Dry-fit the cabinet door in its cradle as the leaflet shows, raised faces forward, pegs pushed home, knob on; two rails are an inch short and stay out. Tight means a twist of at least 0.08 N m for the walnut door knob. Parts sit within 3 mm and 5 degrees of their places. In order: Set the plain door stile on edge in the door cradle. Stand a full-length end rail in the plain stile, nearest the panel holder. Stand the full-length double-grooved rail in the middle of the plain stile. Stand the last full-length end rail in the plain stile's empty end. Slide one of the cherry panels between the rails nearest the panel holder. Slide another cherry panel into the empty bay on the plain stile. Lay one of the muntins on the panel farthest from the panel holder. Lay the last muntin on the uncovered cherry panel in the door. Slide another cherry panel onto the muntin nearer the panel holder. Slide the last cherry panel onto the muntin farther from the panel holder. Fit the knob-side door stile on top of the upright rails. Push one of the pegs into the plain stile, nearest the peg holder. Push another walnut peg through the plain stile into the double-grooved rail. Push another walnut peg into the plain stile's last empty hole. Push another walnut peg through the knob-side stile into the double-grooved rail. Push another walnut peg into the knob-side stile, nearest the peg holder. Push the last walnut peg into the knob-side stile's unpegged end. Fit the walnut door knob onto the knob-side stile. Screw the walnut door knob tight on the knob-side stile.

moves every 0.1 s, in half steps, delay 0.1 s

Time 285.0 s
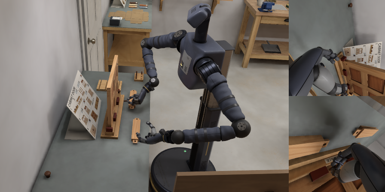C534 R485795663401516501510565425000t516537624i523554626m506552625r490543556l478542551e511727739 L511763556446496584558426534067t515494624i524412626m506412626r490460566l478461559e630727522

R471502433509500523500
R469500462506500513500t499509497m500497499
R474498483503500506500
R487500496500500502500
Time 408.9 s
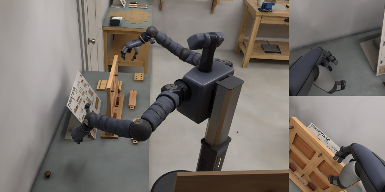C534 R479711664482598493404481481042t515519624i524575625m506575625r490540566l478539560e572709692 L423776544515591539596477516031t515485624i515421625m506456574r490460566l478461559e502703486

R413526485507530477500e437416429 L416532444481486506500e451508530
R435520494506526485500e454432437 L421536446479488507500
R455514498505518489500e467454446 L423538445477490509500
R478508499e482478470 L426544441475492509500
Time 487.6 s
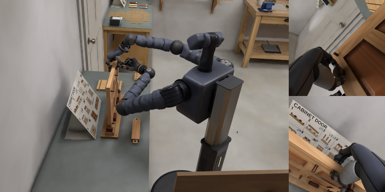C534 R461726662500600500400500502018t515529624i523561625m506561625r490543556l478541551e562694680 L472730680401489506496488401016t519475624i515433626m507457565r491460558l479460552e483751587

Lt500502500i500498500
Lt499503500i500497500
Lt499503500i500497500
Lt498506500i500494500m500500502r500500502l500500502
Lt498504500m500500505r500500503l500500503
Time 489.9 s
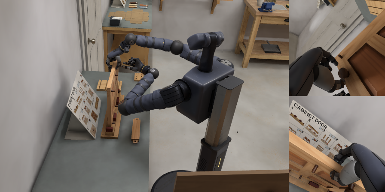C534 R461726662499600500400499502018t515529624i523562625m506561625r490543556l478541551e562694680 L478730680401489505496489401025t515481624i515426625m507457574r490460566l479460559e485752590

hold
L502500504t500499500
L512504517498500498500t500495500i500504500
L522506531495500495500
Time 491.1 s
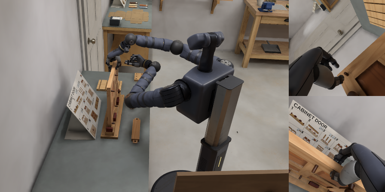C534 R461726662499600500400499502018t515529624i523562625m506561625r490543556l478541551e562694680 L479733696400499503498482402009t516470625i515435625m507457574r490460566l479460559e493749604

Lt499495500i500504500
Lt500495500i500504500
Lt500495500i500504500
Li500504500
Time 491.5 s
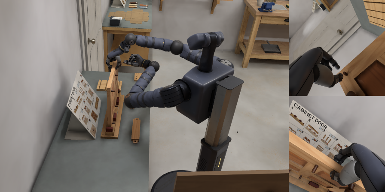C534 R461726662499600500400499502018t515529624i523562625m506561625r490543556l478541551e562694680 L479733696400499503497482402001t515465625i516440625m507457574r490460566l479460559e493749604

Li500501500
Lt501494498i501506498m500500499r500500499l500500499
Lt500498500i500501500m500499500r500500501l500501500
Lt501494498i501506498m500500499r500500499l500500499
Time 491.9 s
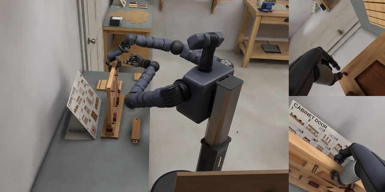C534 R461726662499600500400499502018t515529624i523562625m506561625r490543556l478541551e562694680 L479733696400499503497483402000t515460624i516445624m507457574r490460566l479460559e493749604

Lt501491497i502509497m500500497r500500497l500500497
Lt500503501i500499501m500500501r500500501l500500501
Lr500500501l500500501
L496500501i499498501r500500502
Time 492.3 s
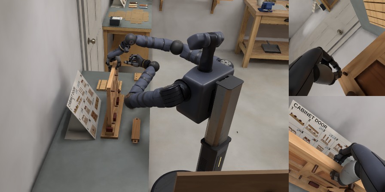C534 R461726662499600500400499502018t515529624i523562625m506561625r490543556l478541551e562694680 L479733696400499503497482402000t515459624i517445625m507457573r490460565l479461558e493749604

L492500499
L490500499
L490500501
L488500502
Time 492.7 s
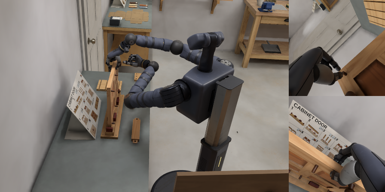C534 R461726662499600500400499502018t515529624i523562625m506561625r490543556l478541551e562694680 L477733696400499503497483402000t515462625i516444625m507456575r490460566l478461559e493749603

Rt502512497i500496499m499494498 L488500500
L490500499
L490500501e489494495
L490500501
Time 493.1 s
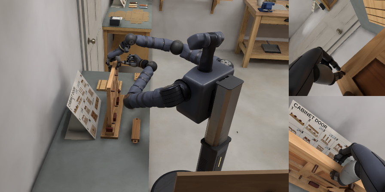C534 R461726662499600500400499502018t515529624i524562625m506561625r490543556l478541551e562694680 L475733696400499503497483402000t515462625i516444625m507456575r490460566l478461559e491749603

L492500501
L492498499
L492496499
hold
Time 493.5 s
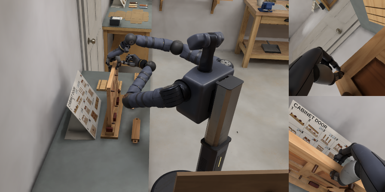C534 R461726662499600500400499502018t515529624i524562625m506562625r490543556l478541551e562694680 L473733696400499503497482402000t515462625i516444626m507456575r490460566l478461559e490748602

hold
L524500497
L545502492504502499500t499500499
L544508480512504498500
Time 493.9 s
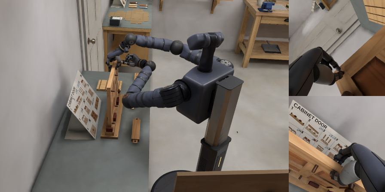C534 R461726662500600500400500502018t515529624i524562625m506562625r490543556l478541551e562694680 L476733696400499503497483402000t515462625i516444626m507456575r490460566l478461559e492749603

L530514466522504495500
L517524445535506492500
L511532426543510489500
L509536412548512484500e484548391
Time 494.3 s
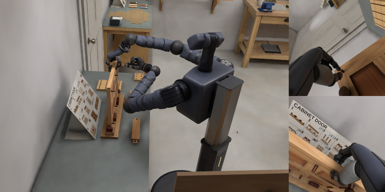C534 R461726662499600500400499502018t515529624i524562625m506562625r490543556l478541551e562694680 L482737687400503508492504400000t515462624i516444626m507456575r490460566l478461559e491759590

L506538404550510482500
L501536399550508480500
L497534398548508478500
L493526396548504478500e499512377
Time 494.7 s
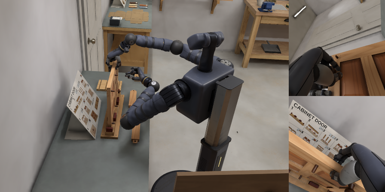C534 R461726662499600500400499502018t515529624i524562625m506562625r490543556l478541551e562694680 L483746666403512519488542410000t515462624i516444626m507456575r490460566l478461559e489767563

L489518395550500480500e502500385
L485506395550496482500e507496394
L485494395553492485500e510492406
L483480399555488489500e511490426
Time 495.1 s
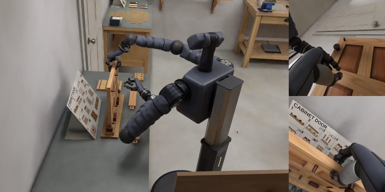C534 R461726662499600500400499502018t515529624i524562625m506562625r490543556l478541551e562694680 L481749643405518526496573432000t515462624i516444626m507456575r490460566l478461559e491765539

L484470403554482493500e513494444
L488462409552478499500e518502464
L495458414551474504500e520508479
L502460417549474508500e519512490
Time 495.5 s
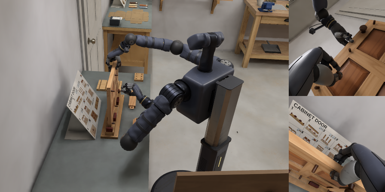C534 R461726662499600500400500502018t515529624i524562625m506562625r490543556l478541551e562694680 L478741622403512520505594466000t514462624i516444626m507456575r490460566l478461559e494765529

L508464422544474511500e529520490
L508474438534478510500e539526489
L500482456525482509500e539522489
L485490474515488506500e525512489
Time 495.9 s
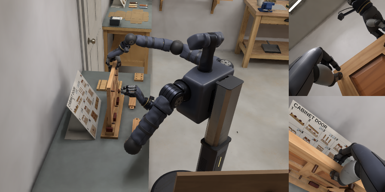C534 R461726662500600500400500502018t515529624i524562625m506562625r490543556l478541551e562694680 L480734606400501507501600496000t514462624i516444626m507456575r490460566l478461559e501769526

L472496489e507500491
L480500499
hold
hold
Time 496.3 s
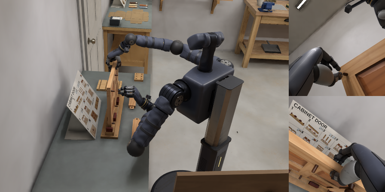C534 R461726662499600500400500502018t515529624i524562625m506562625r490543556l478541551e562694680 L476733604400499503499600500000t514462624i516444626m507456575r490460566l478461559e501768525

hold
hold
hold
L494500501
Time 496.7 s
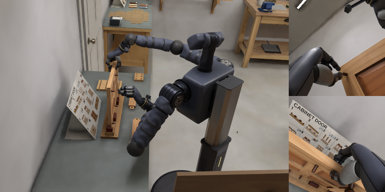C534 R461726662499600500400499502018t515529624i524562625m506562625r490543556l478541551e562694680 L476733604400499503499600500000t514462624i516444626m507456575r490460566l478461559e502768525

L490500499
L490502499500500502500
L490502501
L490500501
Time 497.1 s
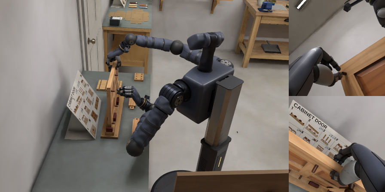C534 R461726662499600500400499502018t515529624i524562625m506562625r490543556l478541551e562694680 L473733604400498503498600500000t514462624i516444626m507456575r490460566l478461559e500767525

L490500499
L490500499
L490500501
L490500501
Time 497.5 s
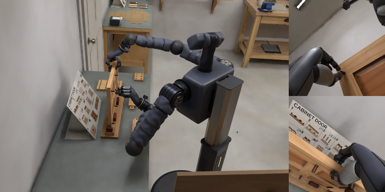C534 R461726662499600500400499502018t515529624i524562625m506562625r490543556l478541551e562694680 L471733604400498503498600500000t514462624i516444626m507456575r490460566l478461559e499767524

L492498499
L494498499
L494498501t501499500i501502499
Lt501495499i501506498m500500498r500500499l501500499
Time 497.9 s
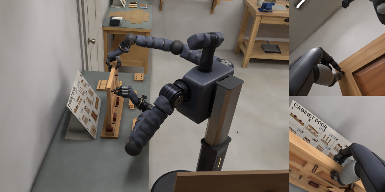C534 R461726662499600500400499502018t515529624i524562625m506562625r490543556l478541551e562694680 L469733604400498503498600500000t515462624i516444625m507456575r490460566l478461559e499766524

Lt501494498i501507498m500500497r500500497l501500498
Rt501511498 Lm500500497l500500497
Lt501495498i501505498m500500497r500500497
Rt500507498i500497499m500496498 L506500499t501496499i501504499l500500498
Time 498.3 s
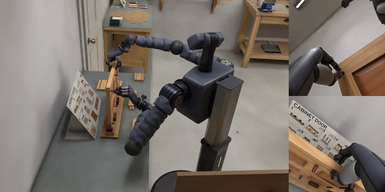C534 R461726662499600500400499502018t515529625i524562625m506561625r490543556l478541551e562694680 L469733604400498503498600500000t515460623i517448624m507456571r490460563l479461556e499766524

Rt500502499i500499500m500499500 L526500499t500507501i499493501m500500499r500499500l501500500
Rt500499500i500501500m500501500e504492501 L550498498t500522502i498477502m500500503r500500502l500500502
Rt500498500i500503500m500503500 L568490497t500530501i498469501m500500504l500500502
R502494500t500497500i500504500m500504500e504482499 L576484496i499475500m500500502r500500502l500500502
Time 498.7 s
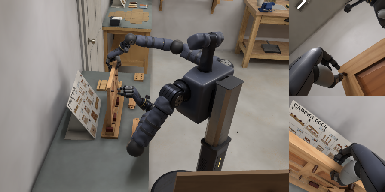C534 R461726662500600500400500502021t515527625i524563625m506563625r490543556l478541551e562693680 L479732604400499503499600500020t515478625i515428626m507456573r490460564l478461557e503770526

R502472500t500495500i500506500m500507500r500499501l500500501e503462494 L570482497m500500501r500500502l500500502
R502452504t500487500i500514500m500514500r500497503l500499503e505458491 L560482498
R509454505496498502500t500484500i500518500m500518500r500498506e513472504 L546486498
R519464510493496507500r500500505l501498506e528478527 L530492498
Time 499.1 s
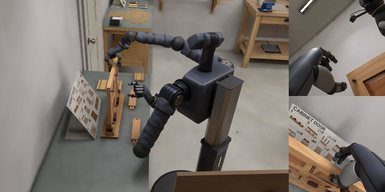C534 R462718662499600499400499501047t515516625i524577626m506577625r490541559l478540553e563686679 L492729603400499503499600500039t515490624i515416626m507456574r490460566l478461559e511776530

R537474520491496511500r500500503l500500504e549482552 L514496500
R552478528491496511500r500500502l500500502
R563472532493500509500r500500502l500500502
R562466528497504504500r500500502
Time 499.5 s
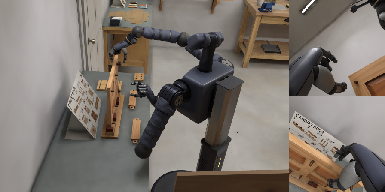C534 R472712667491599493400491500061t515509624i524584625m506584625r490541563l478540557e576683692 L494728603400498503498600500040t515491624i515416626m507456574r490460566l478461559e512777530

R551466520500506498500r500500502
R539470509503506494500r500500502l501500501
R534474502505504489500
R534480500507500489500r500499501
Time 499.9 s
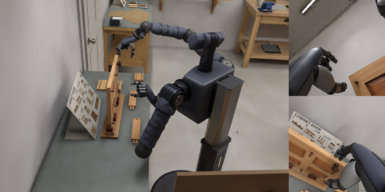C534 R482705670494600495400494504061t515509624i524584625m506584625r490541565l479539559e583679696 L494728603400498503498600500040t515491624i515416626m507456574r490460566l478461559e512776530

R534486496509498491500l500500501
R530490494507496493500
R518496496503498496500
hold
